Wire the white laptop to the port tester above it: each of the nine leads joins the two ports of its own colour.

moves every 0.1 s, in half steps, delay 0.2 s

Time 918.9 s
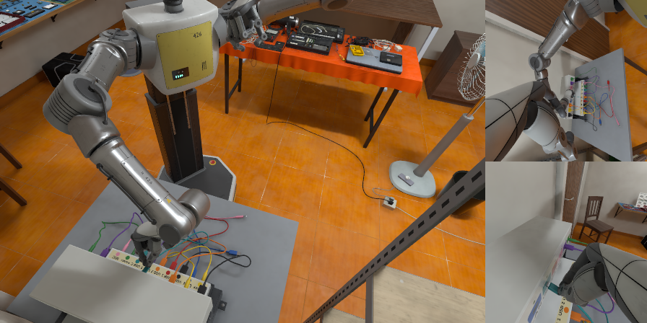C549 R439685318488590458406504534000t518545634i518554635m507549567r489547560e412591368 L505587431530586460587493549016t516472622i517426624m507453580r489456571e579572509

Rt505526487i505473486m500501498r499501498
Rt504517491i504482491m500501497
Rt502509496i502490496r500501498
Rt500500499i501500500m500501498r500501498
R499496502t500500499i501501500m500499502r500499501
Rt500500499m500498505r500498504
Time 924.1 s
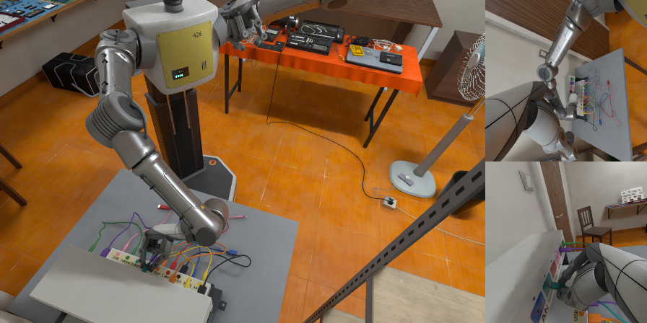C549 R440688317462568437412494546000t517539634i521561636m507547572r489544563e428603370 L505587431530586459587493549016t516472622i517426624m507453580r489456571e579572509

hold
Rt505520492m500501498r500501499
hold
hold
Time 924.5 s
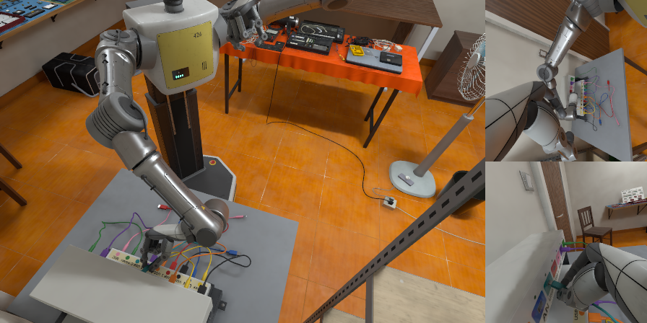C549 R440688317462568437411493546000t517539634i517561636m507547569r489545561e428603370 L505587431530586460587493549016t516472622i517426624m507453580r489456571e579572509

hold
hold
hold
hold
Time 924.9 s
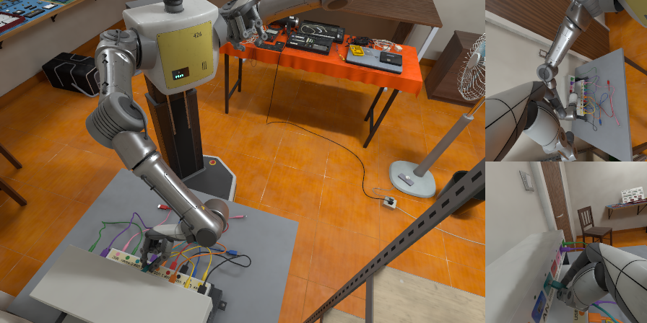C549 R440688317462568437412493546000t517539633i517561636m507548568r489546560e428603370 L506587431530586460587493549016t516472622i517426624m507453580r489456571e579572509

hold
hold
hold
hold
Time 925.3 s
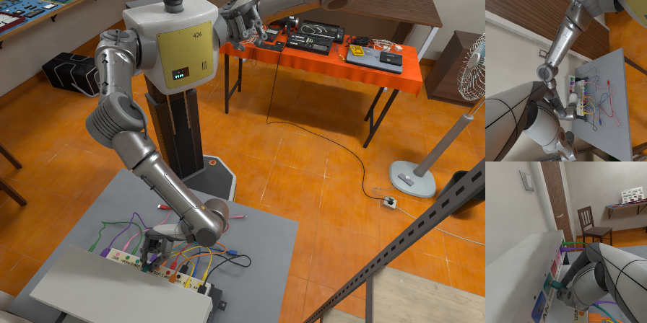C549 R440688317462568437411493546000t517539633i517561636m507548568r489546560e428603370 L505587431530586460587493549016t516472622i517426624m507453580r489456571e579572509

hold
hold
hold
hold
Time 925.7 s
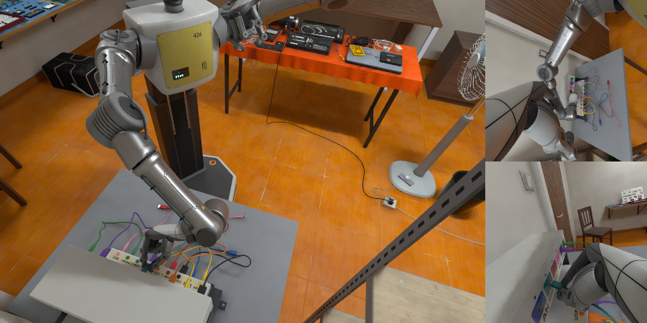C549 R440688317462568437411493546000t517539633i517561636m507548568r489546560e428603370 L505587431530586460587493549016t516472622i517426624m507453580r489456571e579572509

hold
hold
hold
hold
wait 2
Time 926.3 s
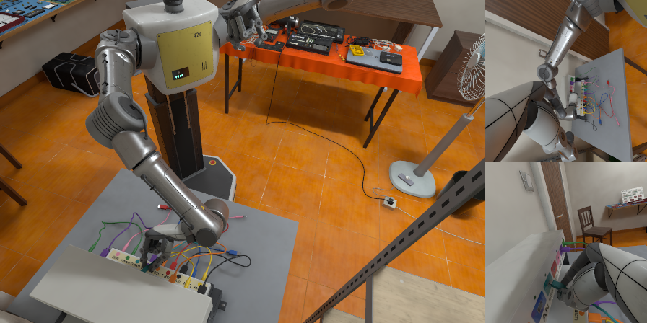C549 R440688317462568437411493546000t517539633i517561636m507548568r489546560e428603370 L505587431530586460587493549016t516472622i517426624m507453580r489456571e579572509

hold
hold
hold
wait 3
Rt505519493
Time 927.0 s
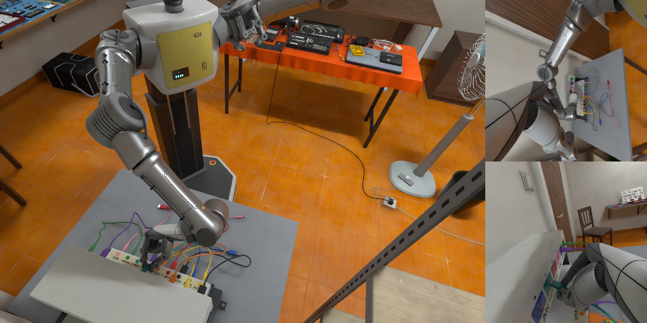C549 R440688317462568437411493546000t517539633i517561636m507548568r489546560e428603370 L505587431530586460587493549016t516472622i517426624m507453580r489456571e579572509

hold
hold
hold
hold
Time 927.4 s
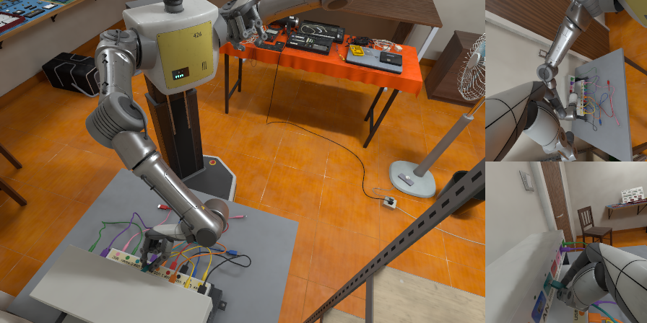C549 R440688317462568437411493546000t517539633i517561636m507548568r489546560e428603370 L505587431530586460587493549016t516472622i517426624m507453580r489456571e579572509

hold
hold
hold
hold
Rt505520493
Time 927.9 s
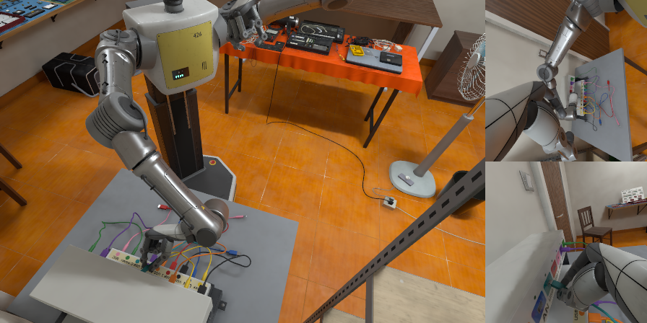C549 R440688317462568437411493546000t517539633i517561636m507548568r489546560e428603370 L505587431530586460587493549016t516472622i517426624m507453580r489456571e579572509

Rt505520493
Rt505520493
Rt505520493
Rt505520493
Rt505520492
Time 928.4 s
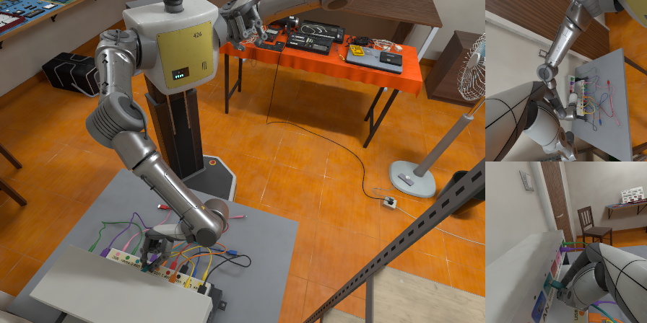C549 R440688317462568437411493546000t517539634i518561636m507548568r489546560e428603370 L505587431530586460587493549016t516472622i517426624m507453580r489456571e579572509

Rt505520492
Rt505520492
Rt505520493
Rt505520493
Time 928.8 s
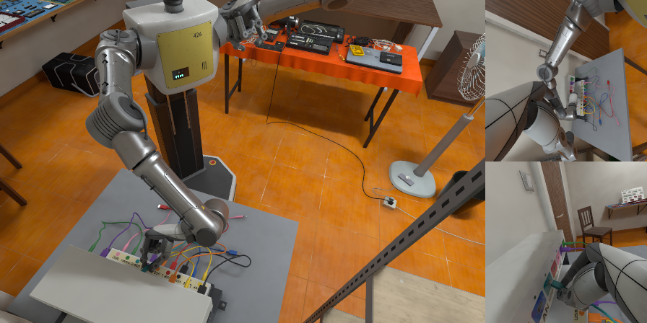C549 R440688317462568437411493546000t517539634i518561636m507548568r489546560e428603370 L505587431530586460587493549016t516472622i517426624m507453580r489456571e579572509

Rt505520493
Rt506520492
Rt506520492
Rt506520492
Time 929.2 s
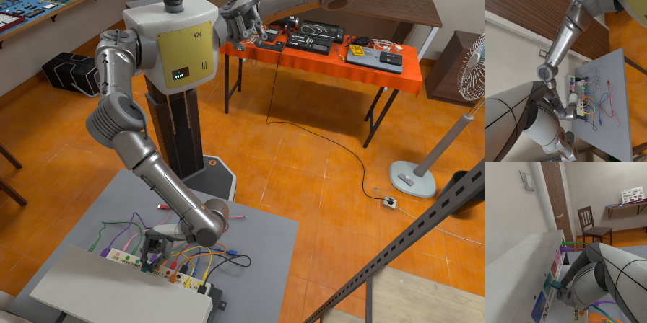C549 R440688317462568437411493546000t517539634i518561636m507548568r489546560e428603370 L505587431530586460587493549016t516472622i517426623m507453580r489456571e579572509

Rt506520493
Rt506520493
Rt506520493
Rt506520492
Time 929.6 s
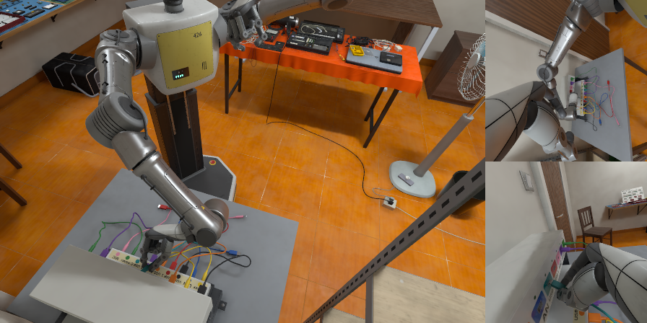C549 R440688317462568437412493546000t517539634i517561636m507548568r489546560e428603370 L505587431530586460587493549016t516472622i517426624m507453580r489456571e579572509

Rt506520492
Rt506520492
Rt506520493
Rt506520493
Rt506520493
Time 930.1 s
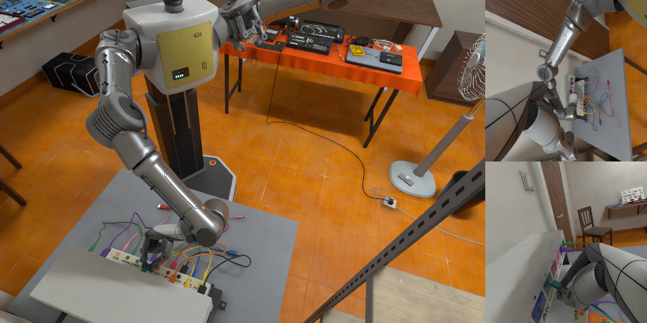C549 R440688317462568437411493546000t517539634i517561636m507548568r489546560e428603370 L505587431530586460587493549016t516472622i517426624m507453580r489456571e579572509

Rt506520493
Rt506520492
Rt506520492
Rt506520492
Rt506520493
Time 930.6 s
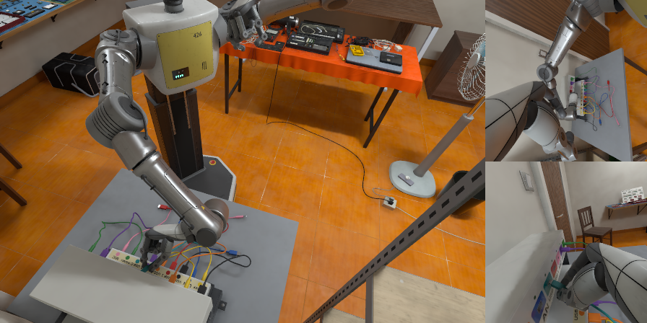C549 R440688317462568437411493546000t517539634i518561636m507548568r489546560e428603370 L505587431530586460587493549016t516472622i517426624m507453580r489456571e579572509

Rt506520493
Rt506520493
Rt506520492
Rt506520492
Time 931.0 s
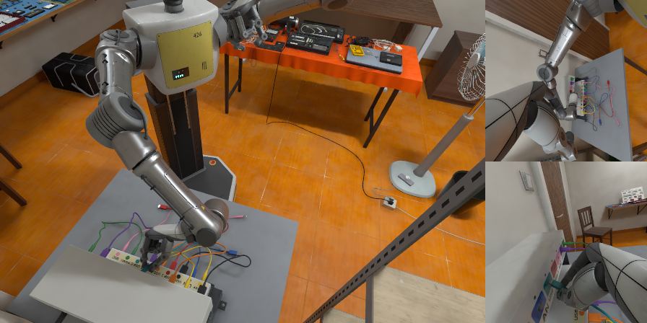C549 R440688317462568437411493546000t517539634i518561636m507548568r489546560e428603370 L505587431530586460587493549016t516472622i517426624m507453580r489456571e579572509

Rt506520492
Rt506520493
Rt506520493
Rt506520493
Rt506520492
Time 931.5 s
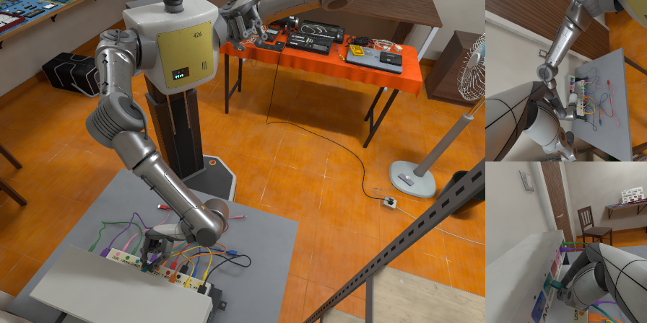C549 R440688317462568437411493546000t517539634i517561636m507548568r489546560e428603370 L505587431530586460587493549016t516472622i517426624m507453580r489456571e579572509

Rt506520492
Rt506520492
Rt506520493
Rt506520493
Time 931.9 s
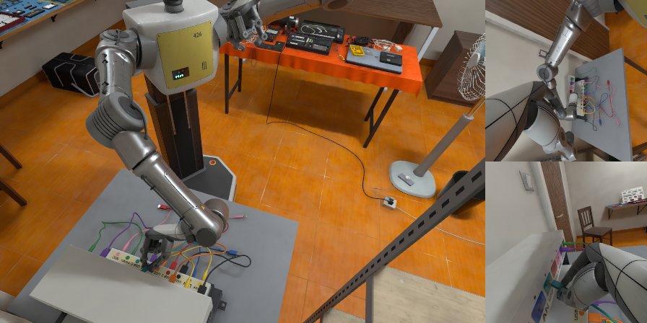C549 R440688317462568437411493546000t517539634i517561636m507548568r489546560e428603370 L505587431530586460587493549016t516472622i517426624m507453580r489456571e579572509

Rt506520493
Rt506520492
Rt506520492
Rt506520492
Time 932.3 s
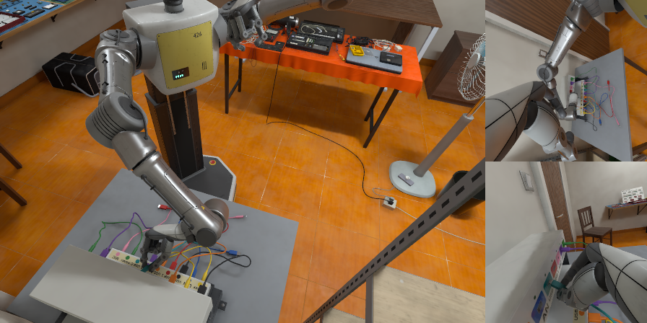C549 R440688317462568437411493546000t517539634i518561636m507548568r489546560e428603370 L505587431530586460587493549016t516472622i517426624m507453580r489456571e579572509

Rt506520493
Rt506520493
Rt506520493
Rt506520492
Rt506520492
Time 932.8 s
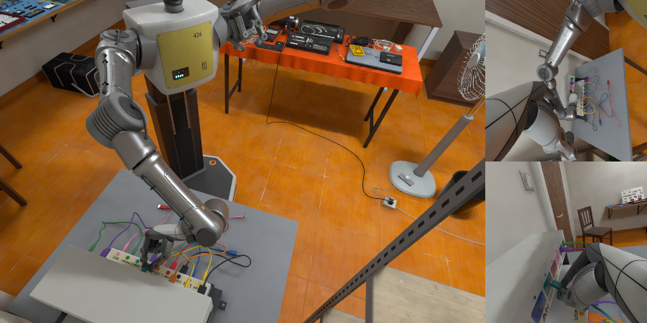C549 R440688317462568437411493546000t517539634i518561636m507548568r489546560e428603370 L505587431530586460587493549016t516472622i517426624m507453580r489456571e579572509

Rt506520492
Rt506520493
Rt506520493
Rt506520493
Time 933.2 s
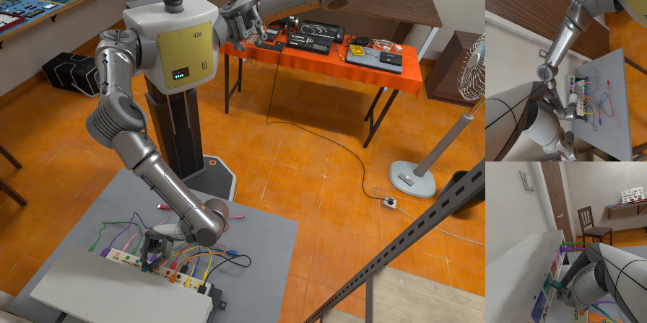C549 R440688317462568437411493546000t517539634i517561636m507548568r489546560e428603370 L505587431530586460587493549016t516472622i517426624m507453580r489456571e579572509

Rt506520492
Rt506520492
Rt506520492
Rt506520493
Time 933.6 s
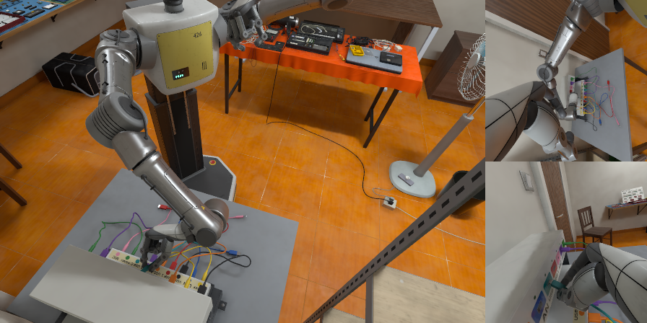C549 R440688317462568437411493546000t517539634i517561636m507548568r489546560e428603370 L505587431530586460587493549016t516472622i517426624m507453580r489456571e579572509

Rt506520493
Rt506520493
Rt506520492
Rt507520492
Rt507520492
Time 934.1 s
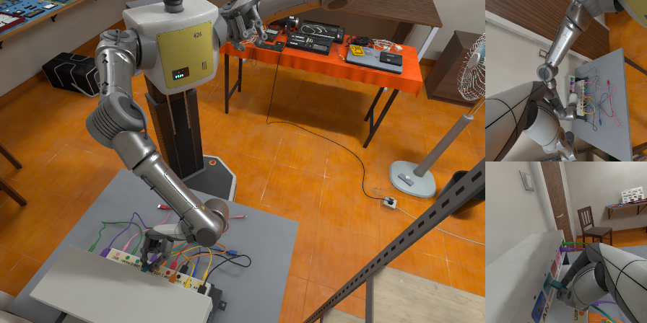C549 R440688317462568437411493546000t517539634i518561636m507548568r489546560e428603370 L505587431530586460587493549016t516472622i517426624m507453580r489456571e579572509

Rt507520493
Rt507520493
Rt507520493
Rt507520493
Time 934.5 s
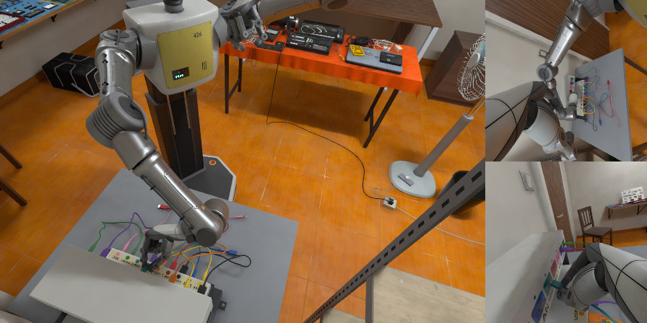C549 R440688317462568437411493546000t517539634i517561636m507548568r489546560e428603370 L505587431530586460587493549016t516472622i517426624m507453580r489456571e579572509

Rt507520492
Rt507520492
Rt507520492
Rt507520493
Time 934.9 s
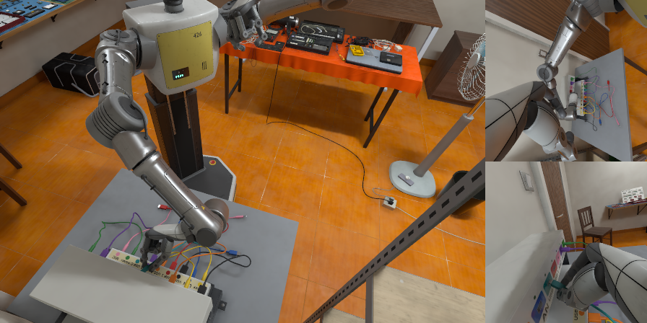C549 R440688317462568437411493546000t517539634i517561636m507548568r489546560e428603370 L505587431530586460587493549016t516472622i517426624m507453580r489456571e579572509

Rt507520493
Rt507520493
Rt507520493
Rt507520492
Rt507520492
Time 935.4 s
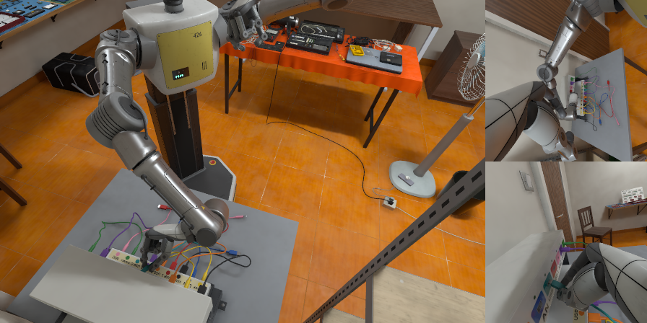C549 R440688317462568437411493546000t517539634i517561636m507548568r489546560e428603370 L505587431530586460587493549016t516472622i517426624m507453580r489456571e579572509

Rt507520492
Rt507520493
Rt507520493
Rt507520493
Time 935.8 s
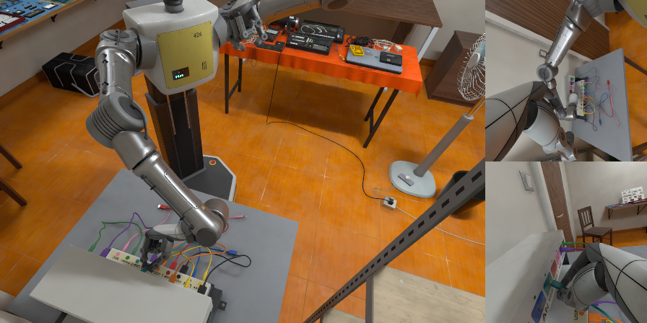C549 R440688317462568437411493546000t517539634i517561636m507548568r489546560e428603370 L505587431530586460587493549016t516472622i517426623m507453580r489456571e579572509

Rt507520492
Rt507520492
Rt507520492
Rt507520493
